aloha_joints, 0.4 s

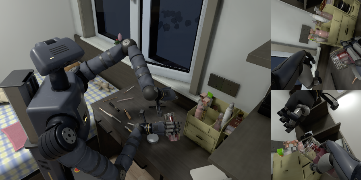R joints 33 1 -68 78 100 86 -40, 604 22 136, 99 10 -8, 13 -70 70, 36, tips 15 21 125, 20 81 127, 4 63 125, -13 76 121, -28 83 109. L joints 118 11 -117 101 66 -97 82, 563 108 235, 9 58 -81, -98 -9 -17, 14, tips 17 -27 106, 17 -68 108, 7 -44 74, -10 -40 66, -22 -39 60. Torso joints 605. Base. Camera 302 -675 880, 8 81 -57, 99 -10 0
[2.060, 0.199, -2.046, 1.770, 1.144, -1.693, 1.433, 0.15, 0.017, -0.027, 0.106, 0.017, -0.068, 0.108, 0.007, -0.044, 0.074, -0.010, -0.040, 0.066, -0.022, -0.039, 0.060, 0.576, 0.014, -1.189, 1.361, 1.743, 1.506, -0.694, 0.37, 0.015, 0.021, 0.125, 0.020, 0.081, 0.127, 0.004, 0.063, 0.125, -0.013, 0.076, 0.121, -0.028, 0.083, 0.109, 0.605, 0.000, 0.000, 0.000]

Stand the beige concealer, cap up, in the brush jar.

[2.080, 0.229, -2.040, 1.790, 1.151, -1.696, 1.414, 0.15, 0.017, -0.026, 0.106, 0.017, -0.067, 0.108, 0.007, -0.044, 0.073, -0.010, -0.040, 0.066, -0.021, -0.039, 0.059, 0.575, 0.014, -1.189, 1.362, 1.743, 1.506, -0.696, 0.22, 0.014, 0.053, 0.118, 0.021, 0.071, 0.127, 0.005, 0.053, 0.121, -0.013, 0.078, 0.121, -0.027, 0.075, 0.110, 0.605, 0.000, 0.000, 0.000]
